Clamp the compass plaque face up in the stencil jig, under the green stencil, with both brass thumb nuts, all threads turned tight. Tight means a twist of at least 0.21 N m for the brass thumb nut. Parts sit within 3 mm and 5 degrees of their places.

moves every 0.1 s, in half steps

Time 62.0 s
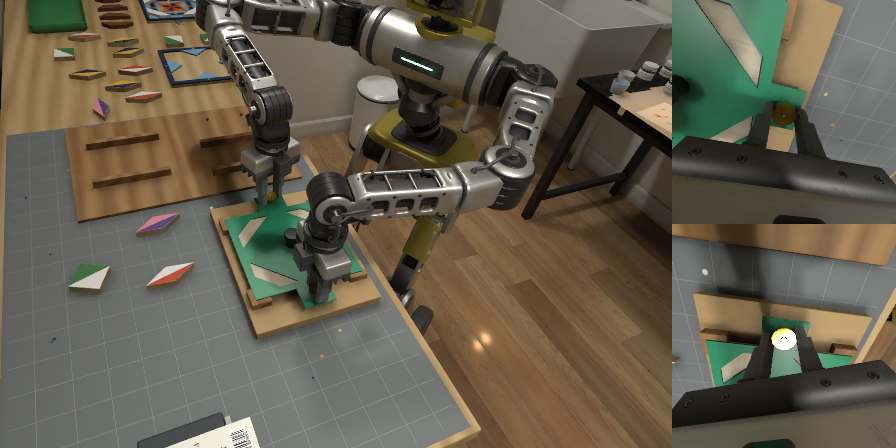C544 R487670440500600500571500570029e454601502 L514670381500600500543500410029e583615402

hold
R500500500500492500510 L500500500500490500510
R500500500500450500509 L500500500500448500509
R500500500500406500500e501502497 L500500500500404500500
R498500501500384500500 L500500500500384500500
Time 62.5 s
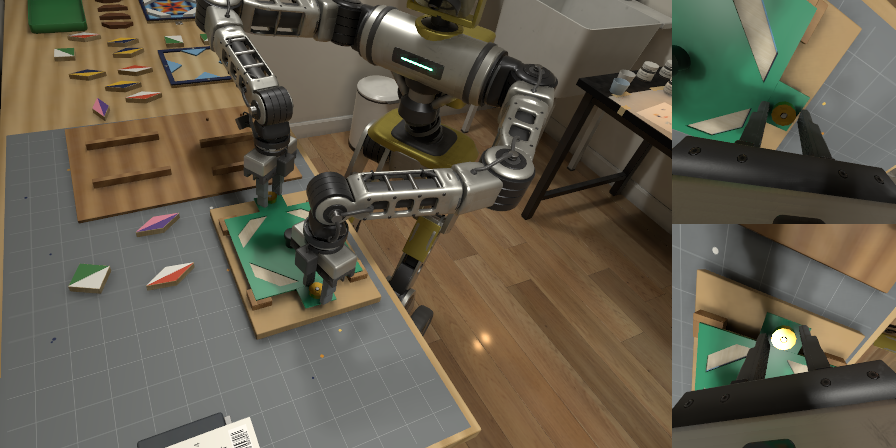C544 R487671440500600500542500591039e454601502 L514670381500600500572500431038e583615402

R499500498500378500500 L500500500500380500500
R500500500500378500500e500504500 L500502500500378500500e503500501
R500500500500378500500 L500500500500378500500
R500500500500378500500 L500498500500378500500
R500502500500380500500e500502500 L500500500500380500500
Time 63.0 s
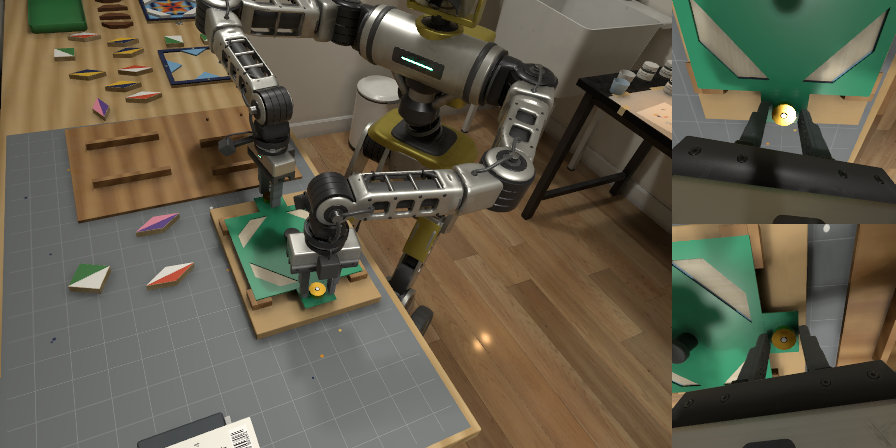C544 R487670440500600500436500577038e454603502 L514670381500600500594500535038e583616402

R500500500500380500500 L500500500500380500500
R500498500500378500500 L500500500500378500500e500500500
R500500500500378500500 L500500500500378500500
R500500500500378500500 L500500500500378500500
R500502500500378500500e500502500 L501502502502378499500e500500500
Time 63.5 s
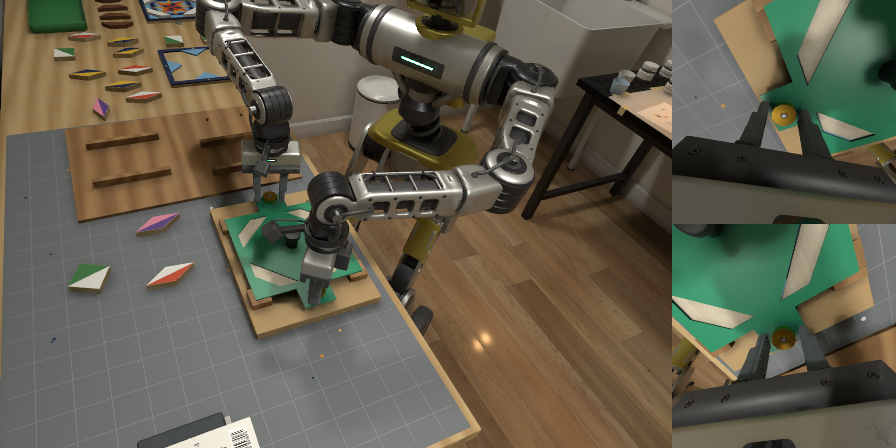C544 R487670440500600500403500476038e454604503 L514670381500600500509500600038e583617402

R500500500500380500500 L501500502502378499500
R500498500500380500500 L500498500500380500500
R500500500500378500500e501502497 L500500500500380500500
R500500500500378500500 L500502500500378500500
R500500500498378501500 L500500500500378500500e500500500
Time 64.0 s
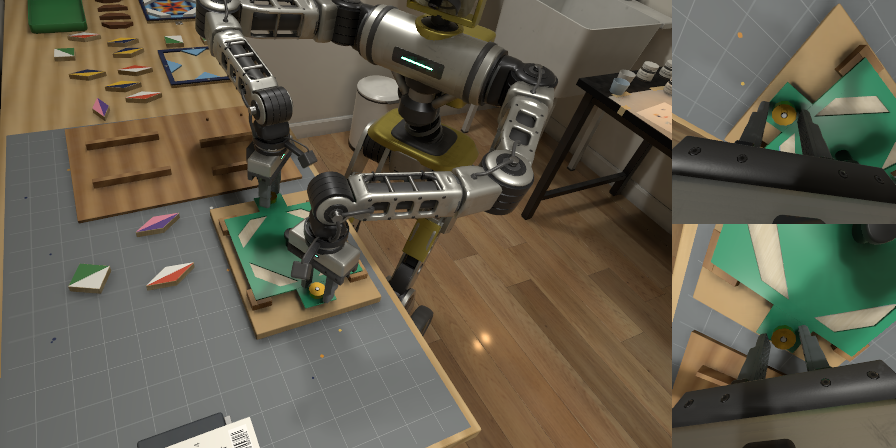C544 R487670440500600500469500405038e454605503 L514670381500600500421500561038e583617402

R500500500500378500500 L500500500500378500500
R500500500500378500500e500500500 L499498498500378500500
R500500500500380500500 L500502500500378500500
R500500500500380500500 L500500500500380500500
R500502500500378500500e500502500 L500500500500380500500e500500500
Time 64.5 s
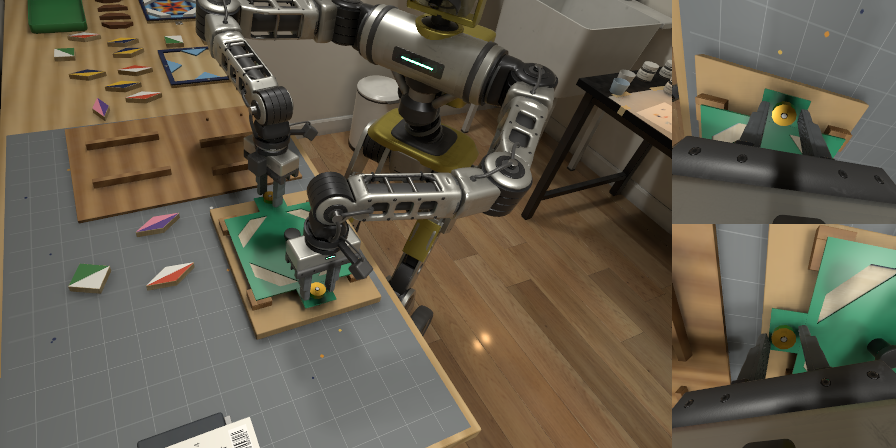C544 R487670440500600500579500439038e453606503 L514670381500600500416500445038e583619402

R500500500500378500500 L500500500500378500500
R500498500500378500500 L500500500500378500500
R500500500500386500500e500502500 L500500500500386500500
R498502501500428500500 L500500500500428500500
R500500500 L500500500500474500500
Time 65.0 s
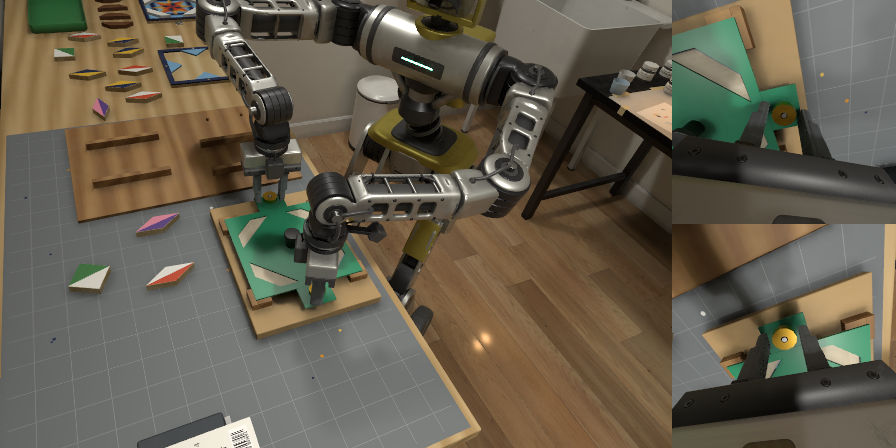C544 R487671440500600500595500532038e453606503 L514670381500600500499500400038e582619402

hold
L500500500
R500500500500508500486 L500500500500508500486
R500500500500550500500 L500500500500550500500
R500500500500596500500 L500500500500596500500e502494499
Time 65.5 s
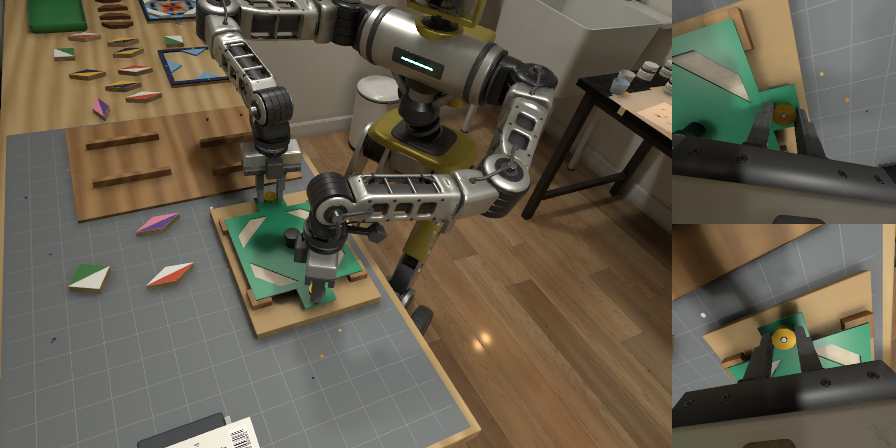C544 R487670440500600500598500519028e453606503 L514670381500600500486500401029e582620402

R500500500498616501500e499494503 L500500500500618500500
R500500500498620501500 L500500500500620500500
R500500500500622500494 L500500500500622500494
R500500500500622500500e502494499 L500500500500622500500e504494500
R500500500500622500500 L500500500500622500500
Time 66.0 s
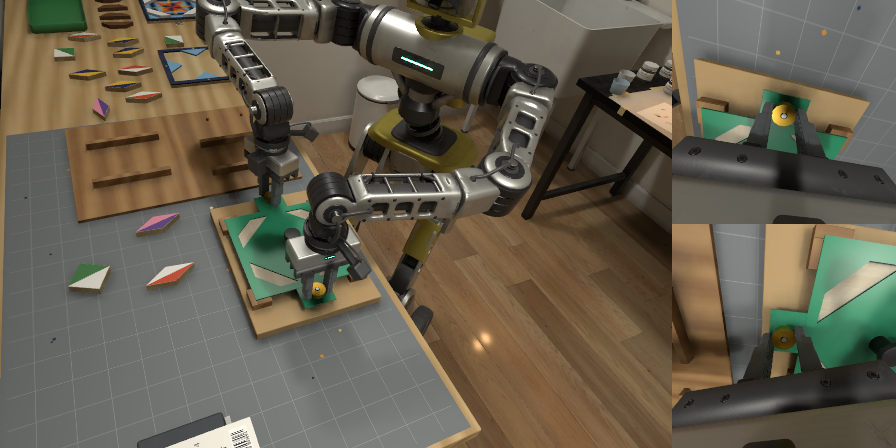C544 R487671440500600500561500421028e453605503 L514671381500600500405500468029e583618402

R500500500500622500500 L500500500500622500500
R500500500500622500500e500496500 L500500500500622500500e502494499
R500500500500622500500 L501500502500622500500
R500500500500622500500 L501500502500622500500
R500500500500622500500e499494503 L501500502500620500500
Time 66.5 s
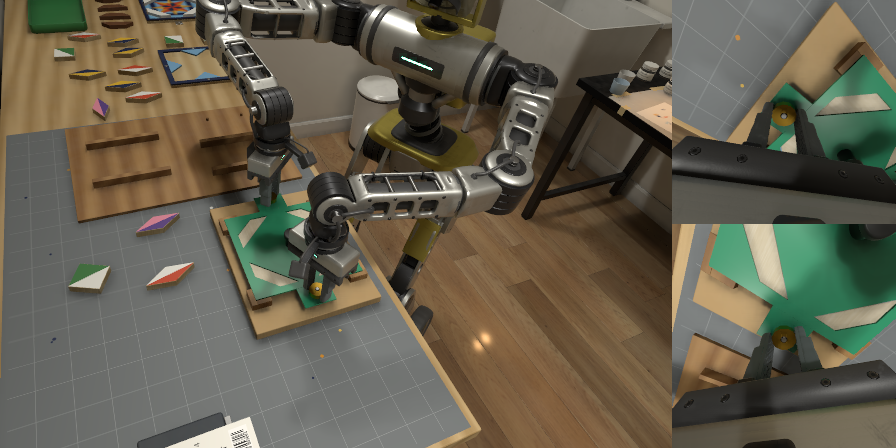C544 R487671440500600500455500411028e454605503 L513671381500600500431500572028e583617402

R500500500500622500500 L500500500500620500500
R500500500500622500500 L500500500500622500500e497492499
R500500500498620501500 L500500500499622498500
R500500500498620501500e502490499 L500500500499622498500
R500500500500622500500 L500500500500622500500
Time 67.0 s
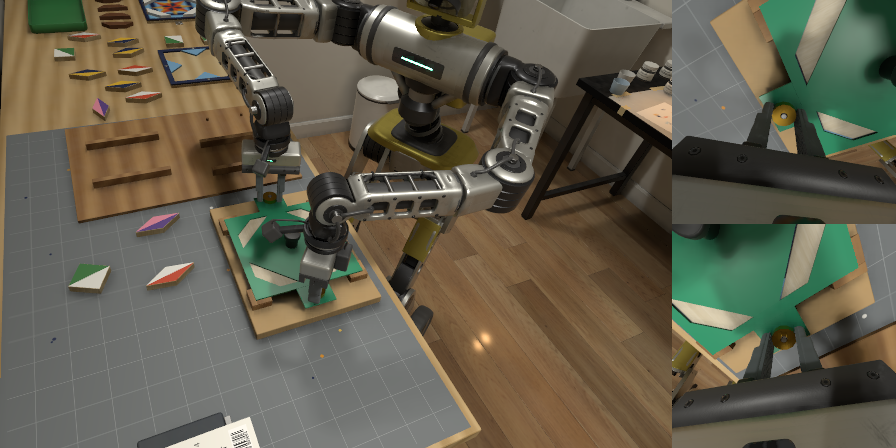C544 R487671440500600500400500502028e454604503 L513671381500600500535500594028e583616402

R500500500500622500500 L500500500500622500500
R500500500500622500500e500496500 L500500500500622500500e502494499
R500500500500622500500 L500500500500622500500
R500500500500622500500 L500500500500622500500
R500500500500622500500e502490499 L500500500500622500500
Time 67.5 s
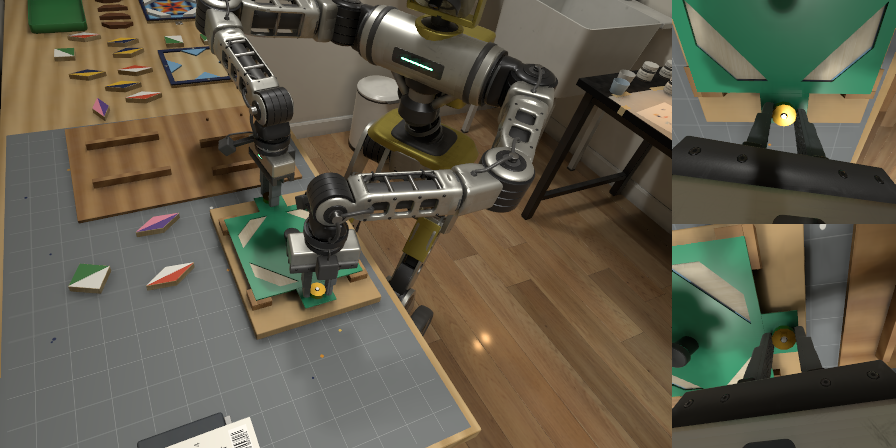C544 R487671440500600500449500586028e454603502 L514671381500600500598500520028e583616402

R500500500500622500500 L500500500500622500500
R500500500500622500500 L500500500500620500500e500494500
R500500500498622501500 L500500500500620500500
R500500500498612501500 L500500500500614500500
R500500500500570500500 L500500500500572500500
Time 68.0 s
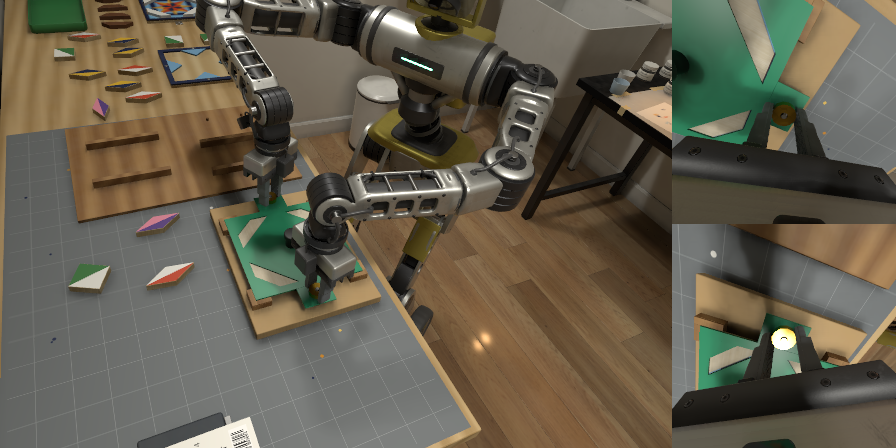C544 R487671440500600500562500578028e454601502 L514671381500600500553500415028e583615402

R500500500500526500500 L500500500500528500500
hold
hold
R500500500500450500510e500498500 L500500500500450500510
R500500500500400500500 L500500500500400500500
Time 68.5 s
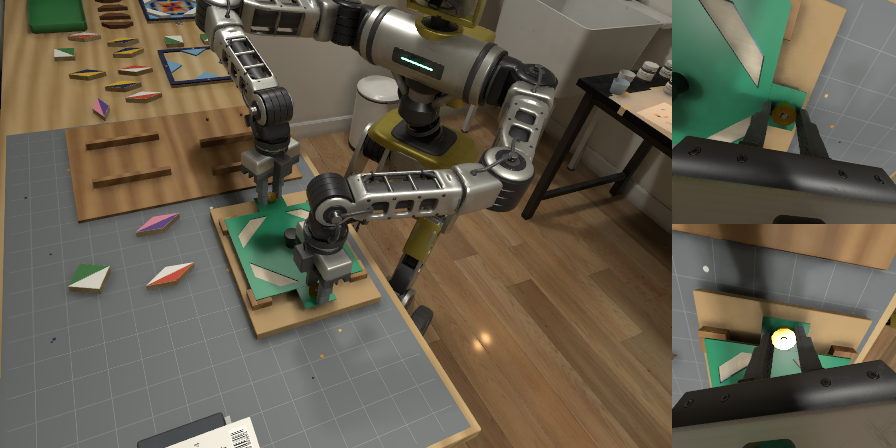C544 R487671440500600500561500579038e454601502 L514671381500600500554500416038e583615402

R500500500500380500500e500502500 L500500500500380500500e504498500
R500500500500380500500 L500500500500380500500
R500498500500378500500 L500498500500380500500
R500500500500378500500e500500500 L500500500500380500500
R500502500500378500500 L500500500500378500500
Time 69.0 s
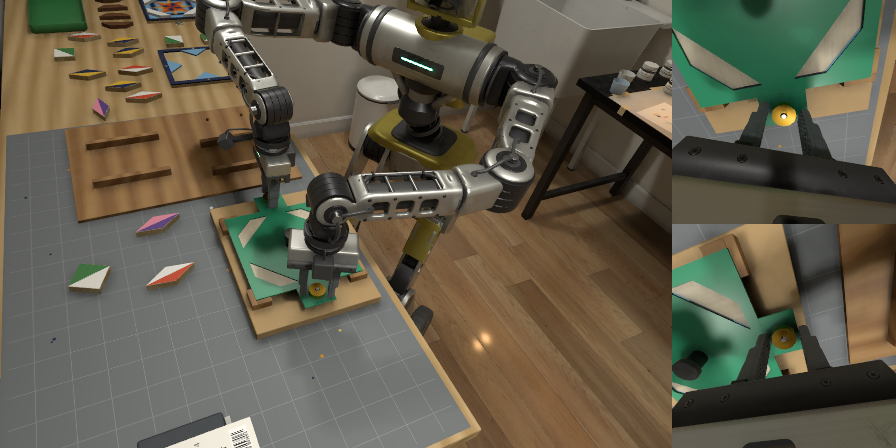C544 R487671440500600500455500589038e454602503 L514671381500600500599500511038e583616402

R500500500500378500500 L500500500500378500500e500498500
R498500501501380502500 L500500500500380500500
R500500500501380502500 L500500500500380500500
R500500500500378500500 L501500502500380500500e502498499
R500498500502378499500e500502500 L502500499500380500500
